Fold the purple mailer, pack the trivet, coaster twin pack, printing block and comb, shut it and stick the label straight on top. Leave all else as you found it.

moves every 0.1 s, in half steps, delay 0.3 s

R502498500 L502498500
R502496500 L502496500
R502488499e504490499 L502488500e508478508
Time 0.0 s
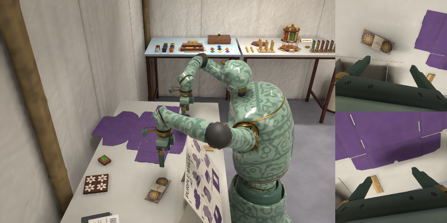C532 R517719588500600500521500598110e544663655 L489717497499600500522500598110e538651444

R502478499e509478496 L502478499e513458513
R504468499e513466495 L502466499500500502500e515446516
R504462501500500502500e515460495 L504460499e515442516
R502456500e516456493 L502456499e515440516
R500446500e518450492 L500446498e516436518
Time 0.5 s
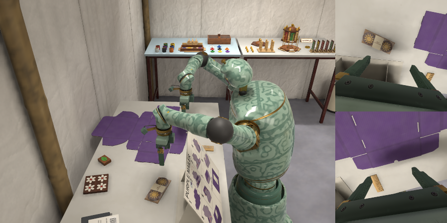C532 R517715588500600500521500598110e546659654 L489713497499600500522500598110e540643447

R502444499e519448490 L502446500e517440516
R502452499e516454491 L502452500e513448513
R500462500e512460493 L502462499e508456508
R500462500e512458493 L500460498e508454508
R502458500e514456493 L500456500e508452508
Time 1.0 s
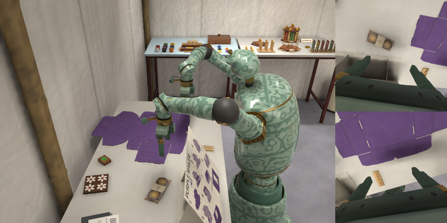C532 R518702588499600500521501598110e551647653 L490700497499600500522500598110e544628451

R502454500e514454491 L502454500e508452510
R500456500e512456491 L502456500e508454508
R500460500e512458493 L500460500500500502500e506456508
R502458500e512456493 L500458500e506456508
R502458500e512456493 L500458500e506456508
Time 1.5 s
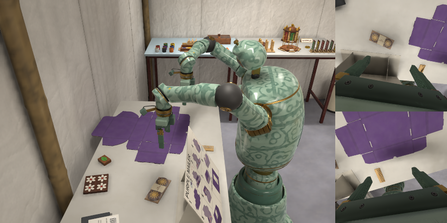C532 R517691588499600500521501598110e554635651 L490689497499600500522500598110e546616454

R502460500e510458492 L500460500e504458507
R500458500e510456492 L500456500e506456508
R500458500e510458492 L500458500e504458507
R500456498e510458492 L502456500e505458505
R502456499e510456492 L502458500e504458507
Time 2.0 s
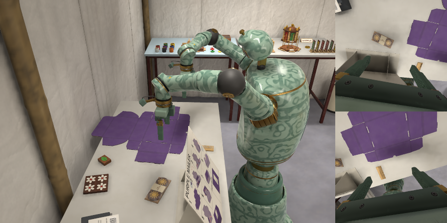C532 R517680588499600500521500598110e557624649 L489678497499600500522500598110e547604456

R500460500e510458494 L500460500e504458507
R500458500e510458494 L500458500e503458507
R500458500e508458494 L500458500e503460505
R500458500e508458494 L500458498e503460505
R500460500e508458494 L500458498e503458507
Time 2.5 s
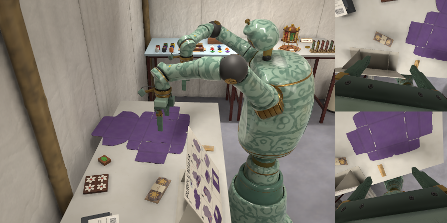C532 R517668588499600500521501598110e560612647 L489666497499600500522500598110e548593458

R500458500e508456494 L500458500e503458507
R502458500e508456494 L501458502e501460506
R502460500e506458493 L500460500500500498500e501460506
R500466500e503462495 L500466500e499462506
R498476500e501470496 L500476500e497470503
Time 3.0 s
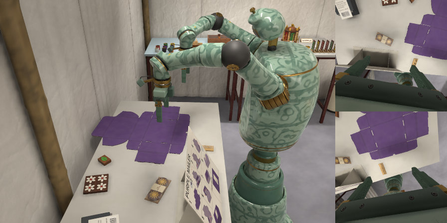C532 R517658588499600500521500598110e562601645 L489656497499600500522500598110e549582459

R500486500e501482496 L500486500e500482500
R502494500500500498500
hold
hold
hold
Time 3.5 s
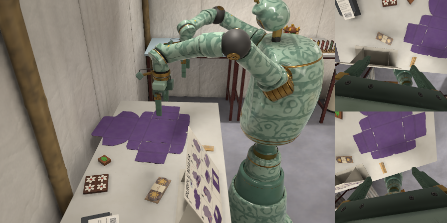C532 R517653588500600500521500598110e563595644 L489651497500600500522500598110e548576460

hold
R500498500 B501500496
B505500485
B509500471
B514500456
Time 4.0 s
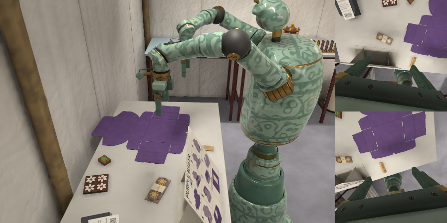C532 R517653589500600500522500598110e563595644 L488651498499600500523500597110e548576460

B518500444
B521500434
B523500429
B524500425
B523500426
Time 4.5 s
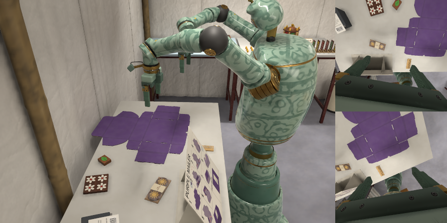C532 R518653610500600500540500592110e572595655 L473651526500600500541500591110e527576476

B522500429
B520500437
B518500445
R502498499 B514500458
B509500471
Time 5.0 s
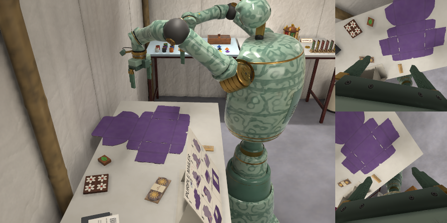C532 R525653636500600500560500580110e590595667 L461651565500600500561500579110e500576506

B504500486
hold
hold
hold
hold
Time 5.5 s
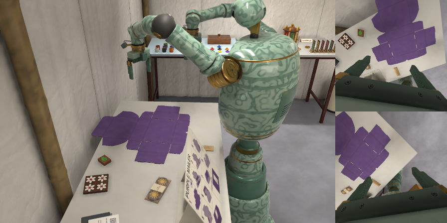C532 R530653646500600500567500574110e597595671 L460651580500600500568500573110e493576519

hold
hold
hold
L500500498
L496500491500496500500
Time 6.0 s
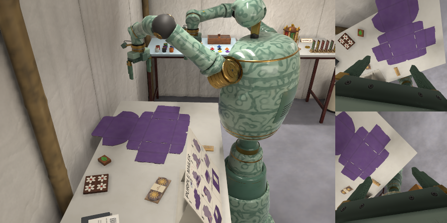C532 R530653645500600500567500574110e597594671 L460651580500600500568500574110e493576518

L488500471500488502500
L480500446498480501500
L473504422498470501500
L470510401498462501500
L473518385496456499500
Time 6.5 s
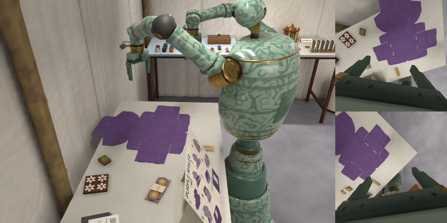C532 R530653645500600500567500574110e597594671 L457651574499600500562501579110e493576514

L483530371497448497500e510518412
L498546366497444493500e510532402
L517564366499442487500e513542400
L537582377498442483500e514554403
L559598397499444477500e513568407
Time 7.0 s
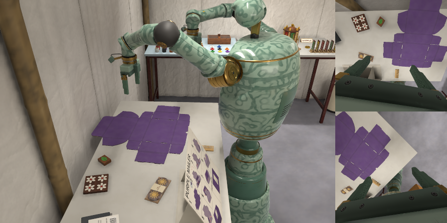C532 R530653645500600500567500574110e597594671 L452660540503600498519501598110e496580493

L581610424500450473500e509584416
L590622449498460473500e505598427
L582638464492478480500e494616445
L574650480488496489500e486634464
L569648506488510497500e480634487
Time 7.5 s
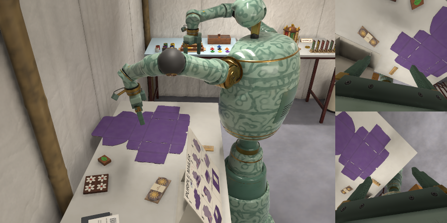C532 R530653645500600500567500574110e597594671 L470689519524597503475503597110e499599469

Re500500500 L568638534493518503500e477632509
L569620557497524505500e478624524
L564596577502530511500e476608542
L561578584505532513500e476590552
L552556586509530516500e477572556
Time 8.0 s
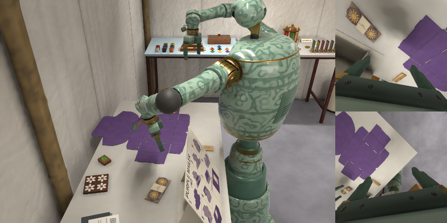C532 R530653645500600500567500574110e597594671 L485722523525597494485510598110e494634467

L547544581509528516500e478560559
L539530573511524515500e484546552
L531518561509520512500e488534544
L525510545508514508500e490522533
L516506528505510505500e493512521
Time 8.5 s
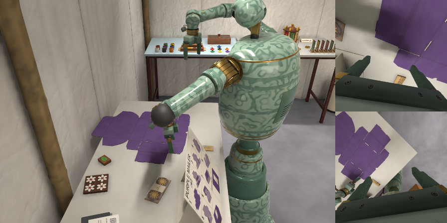C532 R530653645500600500567500574110e597594670 L499738547509600496512503599110e488653482

L507502514503506503500
hold
hold
hold
hold
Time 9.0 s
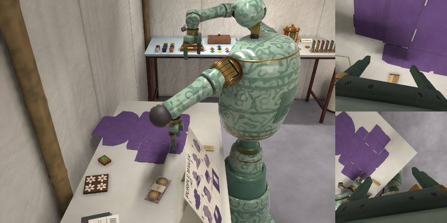C532 R530653645500600500567500574110e597594671 L502739552505600499518500598110e487656487

hold
R501502496498500500500
R496508489494504501500
R491516477487508501500
R488526464479512501500e489520504
R484532453473514502500e488526506
R481536440465520500500e484536507
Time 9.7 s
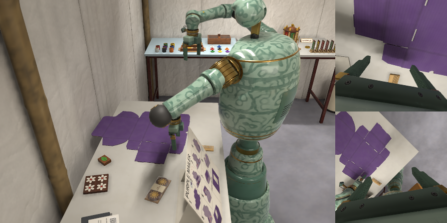C532 R529656642500600493570505571110e596597671 L502739552505600499518500598110e487656487

R476538427457528498500e482548508
R470540415448534494500e479564510
R466536406441542490500e479572512
R461528401435550487500e480574506
R456522397429558479500e485586505
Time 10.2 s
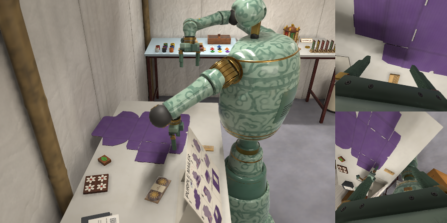C532 R522666624497591458585525547110e592607673 L502739552505600499518500598110e487656487

R446514403421566469500e485596501
R437510416415572460500e491604496
R428510432409578448500e496610491
R418514454406584435500e502614484
R412530480403586424500e509620478
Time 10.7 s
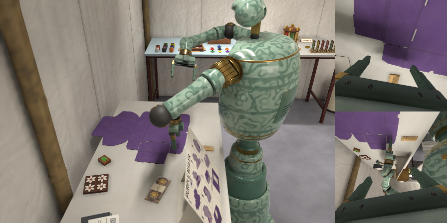C532 R511671601481554418598512485110e587630673 L502739552505600499518500598110e487656487

R411546512406586427500
R413564546416588435500
R425580575427588442500
R445602594431588443500
R471634608430592441500
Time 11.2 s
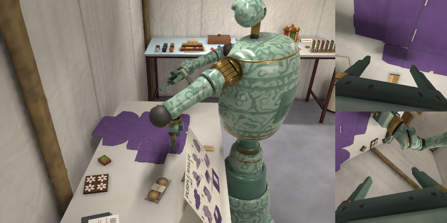C532 R486682601429510430539423450110e590659666 L502739552505600499518500598110e487656487

R503662612428592438500e559604442
R541684606431592435500e561590440
R564686597429592432500e550568446
R559648573429584436500e516532467
R534590549435572446500e477494493
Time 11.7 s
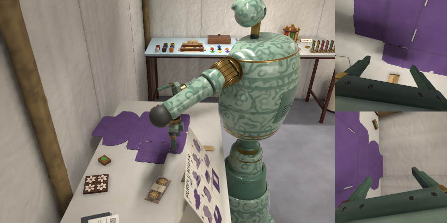C532 R486722628407535490464407509110e603684654 L502739552505600499518500598110e487656487

R523554534440564449500e457474507
R526540522445560452500e454466512
R534532514453556454500e457464510
R539524507459554456500e459466509
R541514501465550457500e461466507
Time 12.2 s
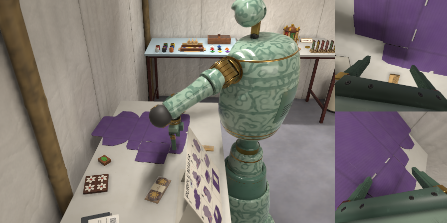C532 R495742639435575510457453577110e599684652 L502739552505600499518500598110e487656487

R543506500471548458500e463466508
R544498496475544459500e466466506
R543492493478540462500e468468505
R541488493483534465500e473470502
R536486494489530469500e475472500
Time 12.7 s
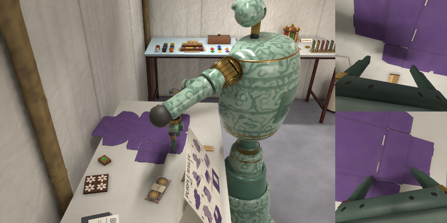C532 R505745639468594507484487598110e590675654 L502739552505600499518500598110e487656487

R532484493490526473500e479476501
R528482494493522478500e483480502
R524482495494518480500e485482501
R518484494496514483500e486486499
R513488497497510487500e488488499
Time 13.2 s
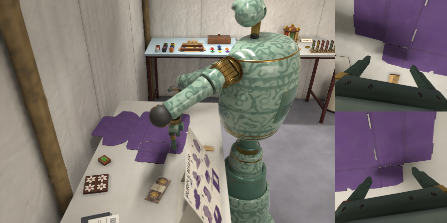C532 R514742638495600502509499600110e584669655 L502739552505600499518500598110e487656487

R509492498498506491500
R506496499499504496500
hold
hold
R500498500
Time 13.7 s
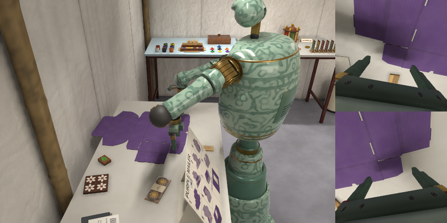C532 R517739637505600499518500598110e582666654 L502739552505600499518500598110e487656487

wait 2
R500510502 L498512501
R499520504500500500473 L493524503500498500463
R497526503 L491530502
R497524503500498500460 L491530502500500500460
R497524503500498500472 L493530503500500502460
R497524505500500500460 L493528503500498502460
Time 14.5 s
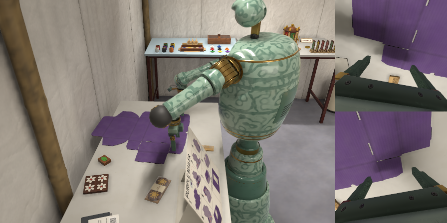C532 R517742638505600499518500598095e582668653 L501742553505600499517500598110e487658488

R497524505500500502472 L496524501
R497524505500500502470 L498518500500500500460
R499520504 L500514500500502500460
R500516500 L500512500500500500460
R500514498 L502508500502500500470
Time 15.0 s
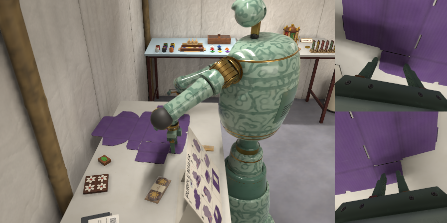C532 R516749639505600499517500598012e580670649 L499750553505600499517501599067e488662490

R500514500
hold
R500508500
hold
hold
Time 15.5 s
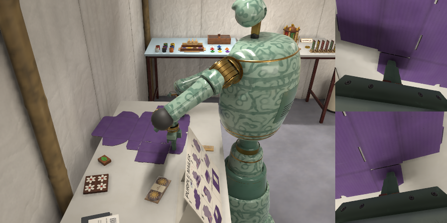C532 R516752639505600499517500598000e580671647 L499751553504600500517499599000e488662490

R517506496500506500500 L500506498499506498500
R537506492500512500500 L498504500499514498500
R550506489500516498500 L498504500498518500500
R552506489499518498500 L498504501500518500500
R552506487499518498500 L497504503500518500500
R550506487499518498500 L497504505500518500500
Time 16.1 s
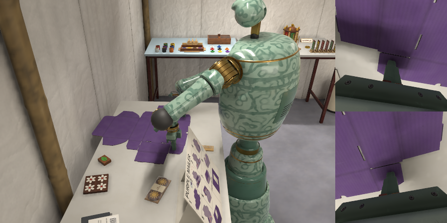C532 R520752638504600499523500597000e585672652 L499751553505600499523500597000e488662491

R551506485499518496500 L496504507500520500500
R551506485499518496500 L496504507500518500500
R551506485499518496500 L496504507500518500500
R551506485499518498500 L496504509500518500500
R551506483499518498500 L495504511500518500500
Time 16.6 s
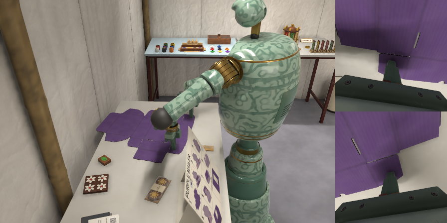C532 R532752635503600499538500593000e595675659 L498751554505600498539500592000e488663492

R551506483499518498500 L495504513502518500500
R549506483497518497500 L497504514502518500500
R547506482499518496500 L496504516500518500500
R548506478499520496500 L496504516500518500500
R548506478499520498500 L496504516500520500500
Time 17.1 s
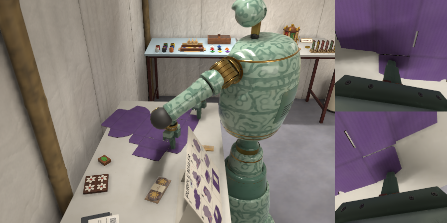C532 R544752631503600498552500585000e604676664 L497751556504600497553500585000e487663494

R548506478499520498500 L498504518500518500500
R546504480499518498500e525500508 L498502518502516500500
R527488488499512498500 L497492512502512500500
R513472499 L498478501
R515464514 L487464487
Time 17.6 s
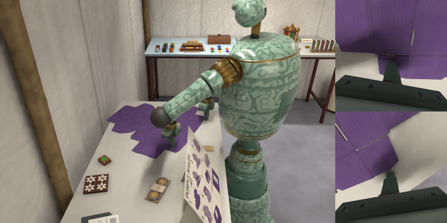C532 R555752626503600497566500575000e612677666 L496751560504600496566501575000e486665498

R527462527500500500500 L473460473
R538464540 L462464460
R543468545 L459468456
R530482530 L472480471
hold
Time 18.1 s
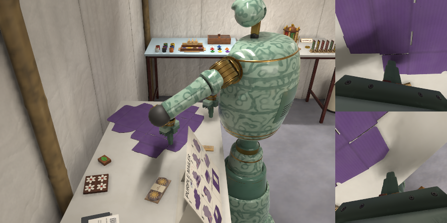C532 R562744630504600496569500573000e618672672 L491743556503600496569500572000e485658492

L498500500
R500500500
hold
hold
R458504505500488500500 L516504510500486500500
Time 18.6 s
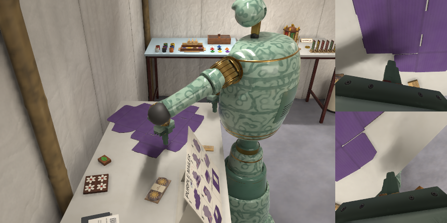C532 R566742634504600496569500573000e622669675 L487741552503600496569500572000e486655489

R414508509500476500500 L530510521500472500500
R391510508500470500500 L536514529500468500500
R395512509500470500500 L535518527500468500500
R414522507500476502500 L528532519500476500500
R437534504500482502500 L518542512500486500500
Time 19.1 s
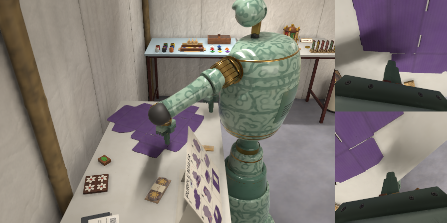C532 R555743635505600497560500580000e610670671 L491742555504600497559500581000e486658492

R467536503501490502500 L509536506500494498500
R487532501 L502524500
R500524500 L500514500
R502518499 L502512499
hold
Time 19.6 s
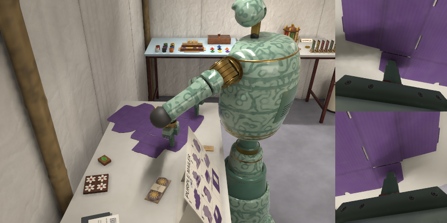C532 R538750636505600497546500589000e599673662 L496750559505600497546500589000e487664496

hold
R514510491499504498500 L502510500498504500500
R526510484498510500500 L502510500498510500500
R538510478499512498500 L500510500500514498500
R540510477499512498500 L500510500500514498500
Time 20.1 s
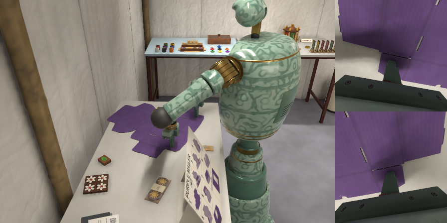C532 R538752636504600498547500588000e599674662 L496751559504600497547501588000e487664496

R538510476499514498500 L500508500500514500500
R538510476497514497500 L500508502500514500500
R538510476497512495500 L500508502500514500500
R539510474497512495500 L501508502500512500500
R539510474497514497500 L501508504500512498500e496500509
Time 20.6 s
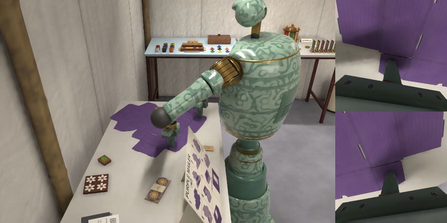C532 R545752632502600498556500583000e605676665 L496751559504600497556501583000e487664497

R538510476497514497500 L501508504500514498500
R539510474497514495500 L501508504500514500500
R536510476497512495500 L499508504500514500500
R526510484497508495500 L499508504
hold
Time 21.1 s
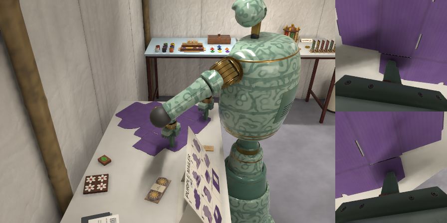C532 R554752626502600498566500575000e610677666 L496751560503600497566500575000e486664498

hold
hold
R515510489
R521510482 L497508503
R525510479 L497506503
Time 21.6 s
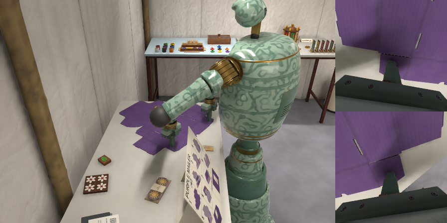C532 R557752624503600497569500573000e612678666 L496751560503600497568500573000e486664498

R526512477 L497506503
R526512477 L497506503
R526512477 L497506503
R519512482
R513512489497500497500
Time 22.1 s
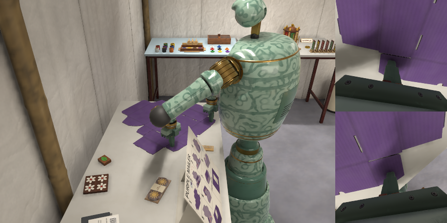C532 R561752620503600498569500573000e613679665 L496751561503600496569500573000e486664499

hold
hold
R510500494 L500494500
R509488496 L498484500
R506476508 L495474497
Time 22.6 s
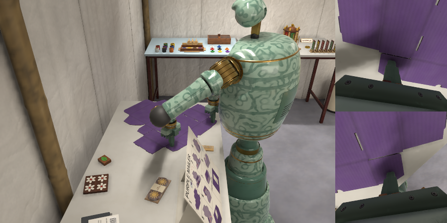C532 R562752619502600497569500573000e614679665 L496751561503600497569500573000e486664499

R505468522 L492470490
R507468539 L483470477
R509472551 L472474469
R511476558 L465476463
R512478554 L468478462498498500500
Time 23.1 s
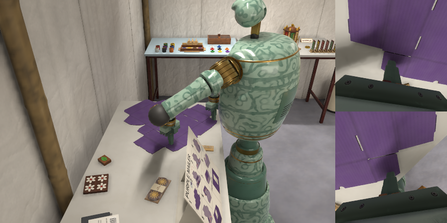C532 R563746623503600496569500573000e616675669 L494745559503600497569500573000e485660495

R506484534500498500500 L479486475
R503494513
hold
hold
hold
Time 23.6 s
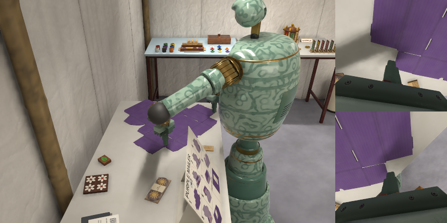C532 R565741634504600496568501573000e622670674 L488741552504600496568500573000e485654489

R504538499 L502536499
R507568497500502500500 L502566499
R505558495 L502558500500502500500
R502528499 L500528500
R502514499 L500512500
R502510499 L500510498
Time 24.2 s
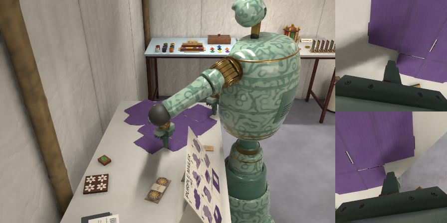C532 R566751633504600496569500573000e622674671 L488750552504600496568501573000e486659492

R500508498
hold
hold
R494506490 L509504506
R489504485 L515504514
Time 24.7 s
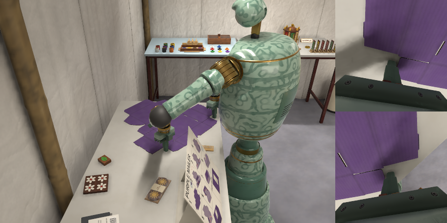C532 R566752633503600496569500573000e623675671 L488752552503600496569501573000e486660492

R488504483 L515502514
R492502490 L508500508
R495490495 L503490503
R495478497 L503478503
R493466494 L507466506
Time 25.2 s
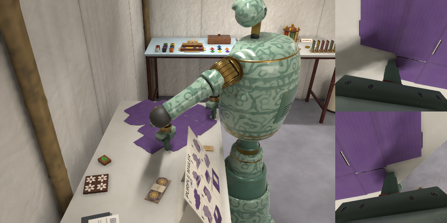C532 R565752632504600497569500573000e621676670 L489752554503600496569501573000e486661493

R494462490 L510460509
R489458487 L513458513
R484458482 L516460518
R477460476 L523462526
R470468468 L530466532
